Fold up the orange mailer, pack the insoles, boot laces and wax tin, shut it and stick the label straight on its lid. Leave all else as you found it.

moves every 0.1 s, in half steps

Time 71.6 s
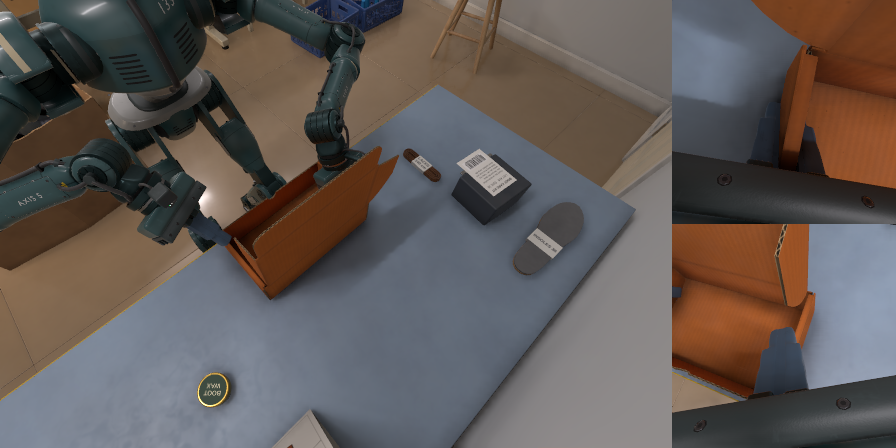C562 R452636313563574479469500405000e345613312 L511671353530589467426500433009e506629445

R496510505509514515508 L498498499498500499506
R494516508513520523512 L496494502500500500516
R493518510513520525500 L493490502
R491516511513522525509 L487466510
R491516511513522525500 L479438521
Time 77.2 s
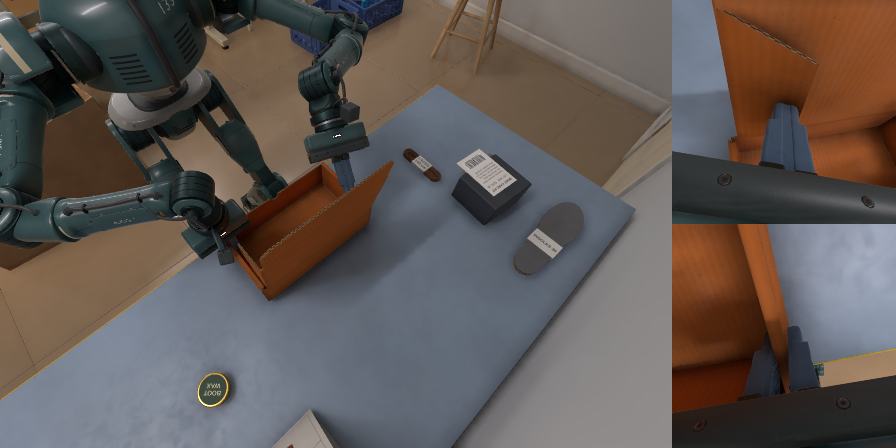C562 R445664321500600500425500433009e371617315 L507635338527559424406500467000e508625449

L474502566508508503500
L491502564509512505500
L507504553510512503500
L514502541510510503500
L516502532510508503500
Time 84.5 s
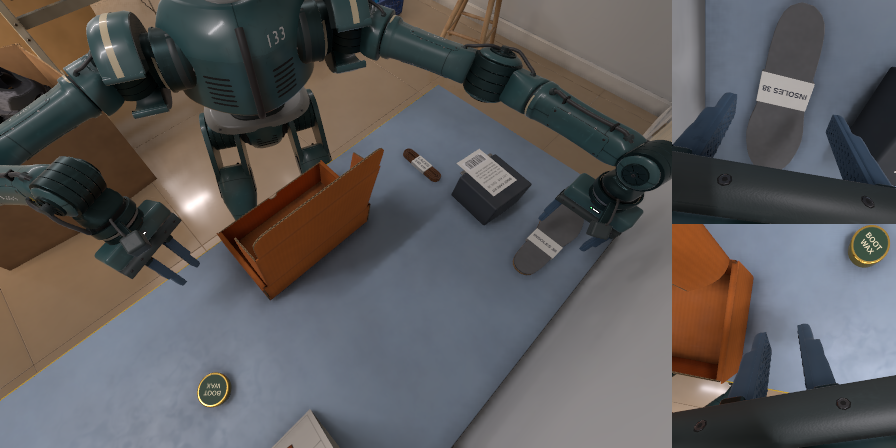C562 R437637300538591481455500411026e348610333 L617654328500600500433500575082e577608390

L502530504500502500500
L502560507500504500500
L503572510500504500500
L501566508
L502556507500502500500
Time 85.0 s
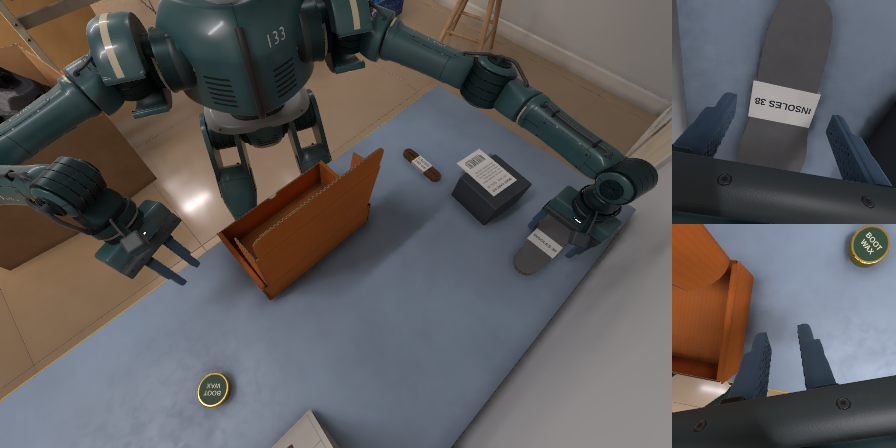C562 R437637300538591481455500411026e348610333 L618667329500600500435500576082e577614393

L503544502
L500524500
L500508500
hold
L500500500500500500497
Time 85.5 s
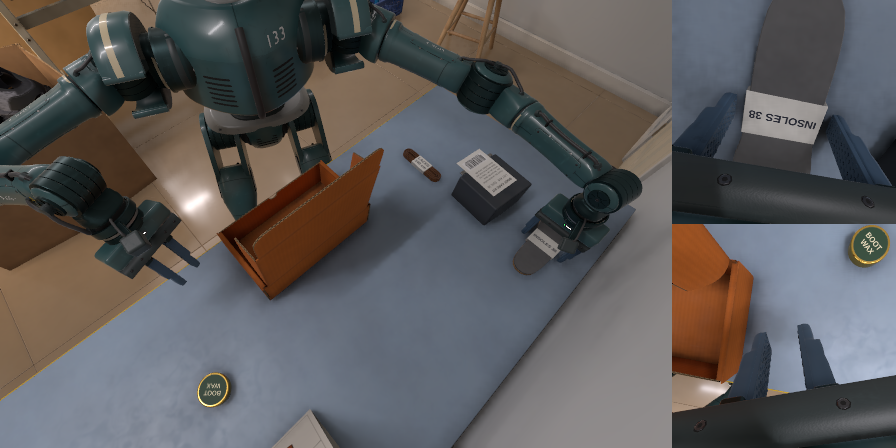C562 R437637300538591481455500411026e348610333 L618673330500600500436500577082e577617392

hold
L500500500500500500497
hold
L500498500500500500497
hold
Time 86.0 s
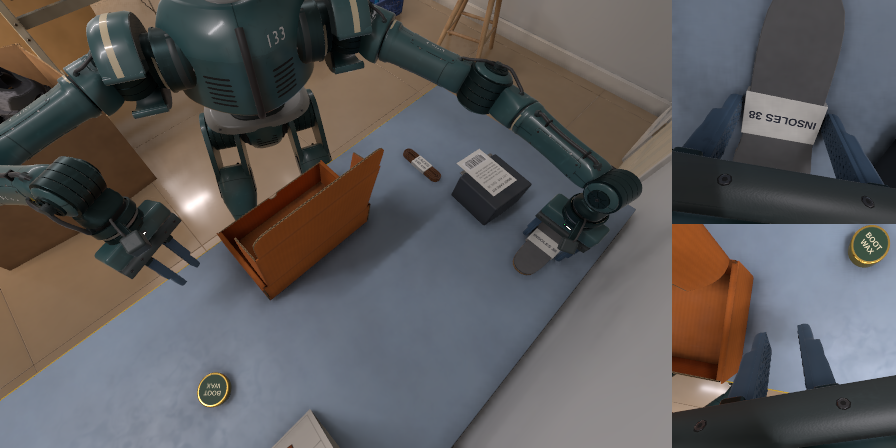C562 R437637300538591481455500411026e348610333 L618673330500600500436500577073e577617392

L500500500500500500497
hold
L500500500500500500497
L500500500
L500500500500500500497
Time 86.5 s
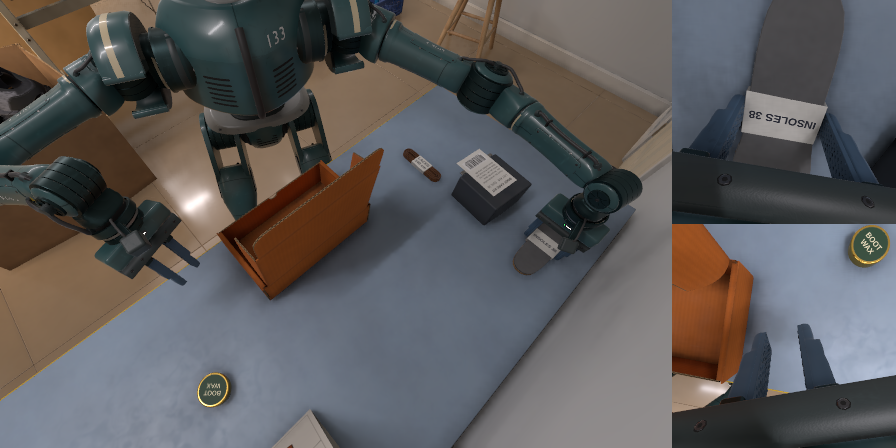C562 R437637300538591481455500411026e348610333 L618673330500600500436500577067e577617392

hold
L500500500500500500497
hold
L500500500500500500497
hold
L500500500500500500497
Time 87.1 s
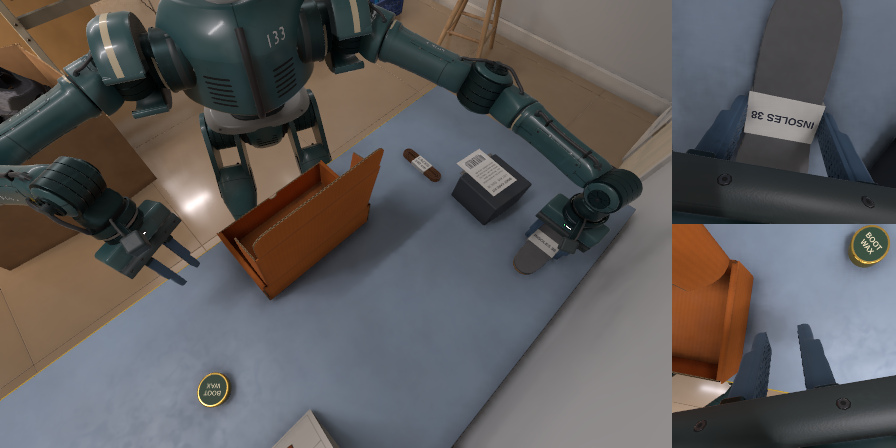C562 R437637300538591481455500411026e348610333 L618673330500600500436500577061e577617392

L500500500500500500497
L500500500500500500497
L500500500500500500497
L500500500498500499497
L500500500498500499497
L500500500500500500497
L500500500500500500497
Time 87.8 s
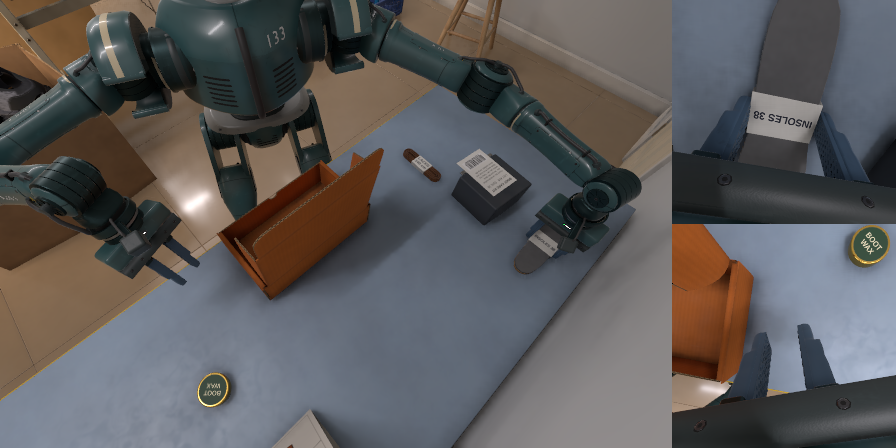C562 R437637300538591481455500411026e348610333 L618673330500600500436500577057e577617393

R494500498 L498496499500500500497
R467500490 L497472498500500500497
R439498481 L489444494500504500497
R426498478 L461432485500514500497e510472510
R432500480 L431436475500522500497
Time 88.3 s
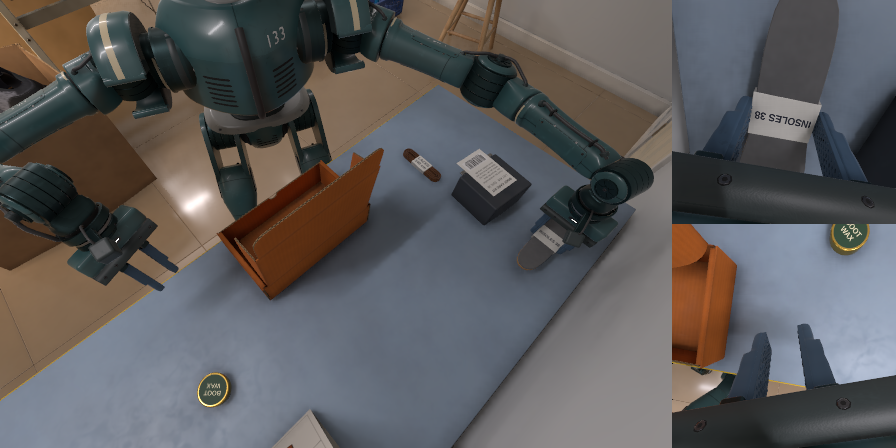C562 R426637297538591481455500411026e342609339 L614663328500600500439500580054e578613394

R458500486 L413442476502526501497
L407448484502526501497
L408456492500524500500
L410462499499520502497
R499500502 L410468502500518503500
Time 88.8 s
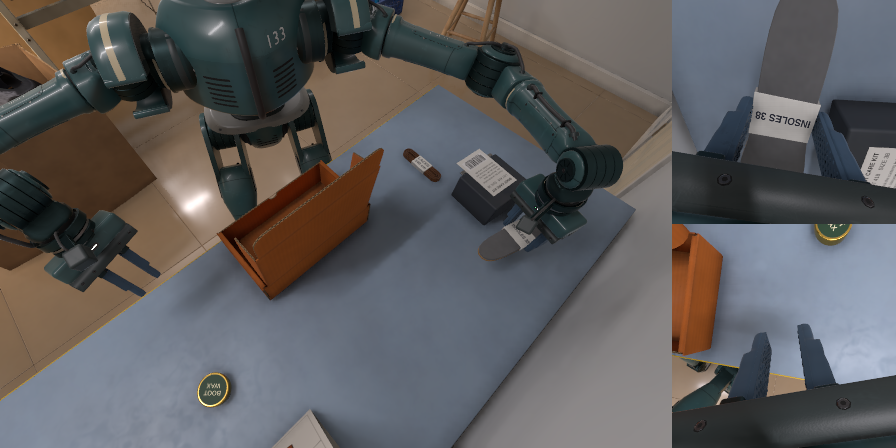C562 R421637295538590481455500411026e339609343 L592651325501600500457501590053e580611398

L411474505502516501497
R500500500 L407478507500512500500e502492501
L404480507499508502497
L413484501500506503500
L428490498502504501500e495486486
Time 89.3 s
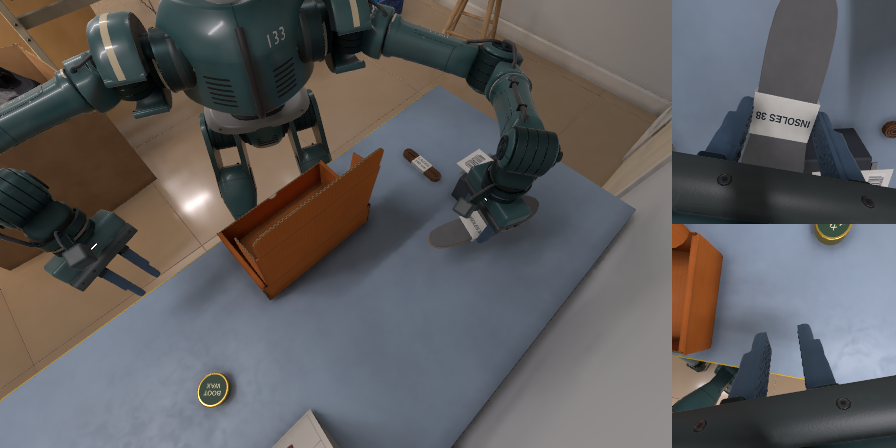C562 R421637295538591481455500411026e339609343 L566644326500600500468500595052e580611398

L458494498502502501497
L486496499
hold
hold
L500500500500500500497 B499499501
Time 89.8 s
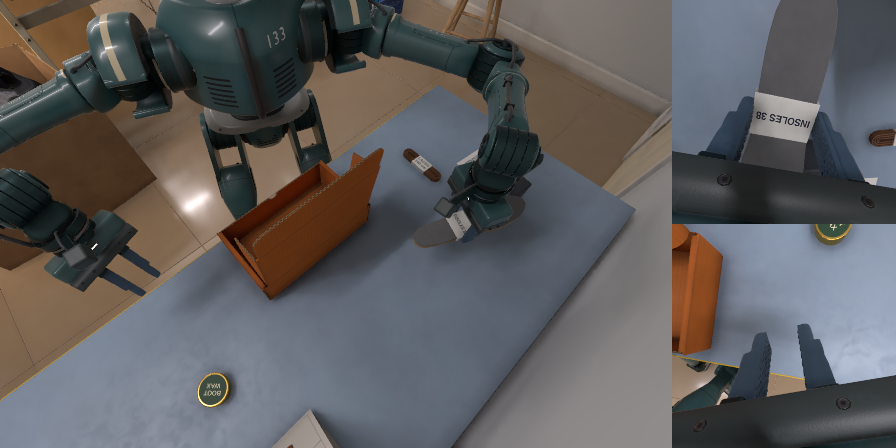C562 R421637295538591481455500411026e339609343 L560643326500600500469500595052e579609396

B495496509
B486489523
B477481539
B469474552
B463468562
